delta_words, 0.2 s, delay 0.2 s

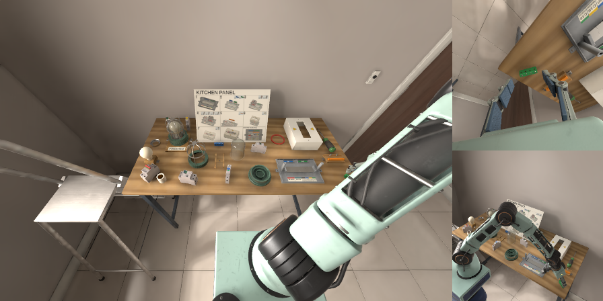R 618 604 358, 19 94 28, -84 0 55, 75. Base. Head 0 50. Camera 685, 0 77 64, 100 0 0

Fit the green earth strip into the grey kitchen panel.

R right 6 down 37 away 14 tipaway 0 close 4 B500500500
